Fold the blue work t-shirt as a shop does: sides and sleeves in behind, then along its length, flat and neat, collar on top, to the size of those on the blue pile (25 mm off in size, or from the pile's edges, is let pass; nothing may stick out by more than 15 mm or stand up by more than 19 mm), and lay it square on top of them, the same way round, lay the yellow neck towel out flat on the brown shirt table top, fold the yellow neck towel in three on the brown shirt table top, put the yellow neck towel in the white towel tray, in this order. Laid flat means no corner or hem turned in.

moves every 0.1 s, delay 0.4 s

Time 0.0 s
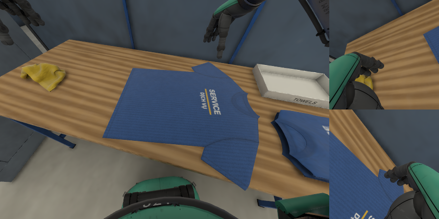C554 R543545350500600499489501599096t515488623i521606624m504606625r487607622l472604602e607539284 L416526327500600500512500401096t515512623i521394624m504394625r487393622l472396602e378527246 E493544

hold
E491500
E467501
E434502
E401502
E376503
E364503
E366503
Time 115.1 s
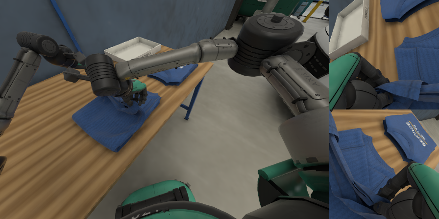C552 R473584322500600500518500598000t516537625i522552626m506552625r487547622l472549609e552524312 L431582351500600500469500405000t514463625i522447626m503449626r487453622l473451610e402569255 E485542

hold
hold
hold
R502502502 L501502502
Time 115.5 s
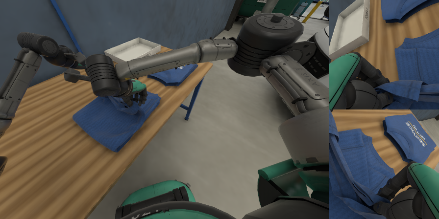C552 R473584322500600500518500598000t516537625i522552626m506552625r487547622l472549609e552524312 L430583351500600500469500405000t514463625i522447626m503449626r487453622l473451610e402569255 E485542

R504505505500501500500 L503505505
R507508509500502500500 L506508509500501500500
R509510511500502500500 L507510511
R510512513500502500500 L509512513500501500500
R510514514500503500500 L509514514500502500500
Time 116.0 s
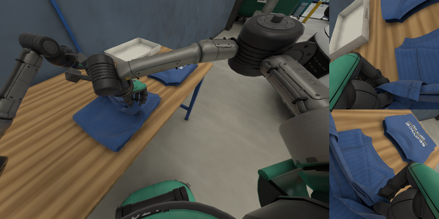C552 R473585323500600500518500598000t516537625i522552626m506552625r487547622l472549609e552524312 L431584352500600500469500405000t514463625i522447626m503449626r487453622l473451610e403570256 E485542

R510514515501503500500 L510514514
R511514514500503501500 L510515514500501500500
R511514514499503501500 L510515514499501501500
R511514514498503501500 L510514515498502501500
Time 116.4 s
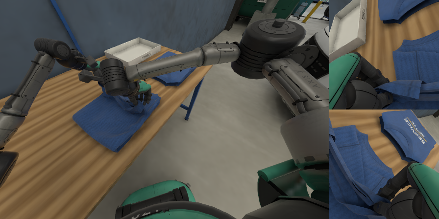C552 R477590329501600500522500598000t516537625i522552626m506552625r487547622l472549609e556526312 L434589358500600500466500406000t514463625i522447626m503449626r487453622l473451610e406570259 E485542

R511515514498503501500 L510514515498502501500
R511514515498503501500 L510514514498501501500
R509513513497503500500 L509513513498501501500
R508512511498503501500 L508512511498501501500
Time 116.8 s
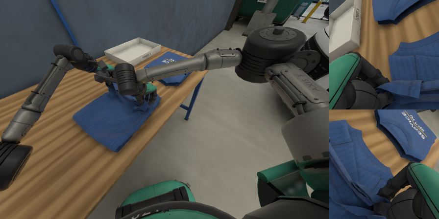C552 R482596335499600498526502597000t516537625i522552626m506552625r487547622l472549609e559529312 L438595364499600498464498407000t514463625i522448626m503449626r487453622l473451610e412569264 E485542

R507510509499502501500 L507509509499501501500
R505506507499501500500 L505507506499501501500
R502503503 L502503503
hold
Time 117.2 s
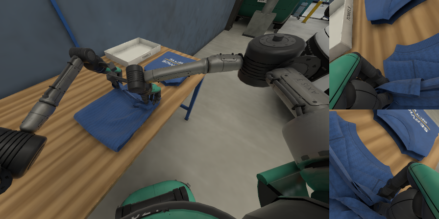C552 R486602340498600495530506595000t516537625i522552626m506552625r487547622l472549609e562532312 L442601369498600494463494407000t514463625i522448626m503449626r487453622l473451610e419566269 E485542

hold
hold
hold
hold
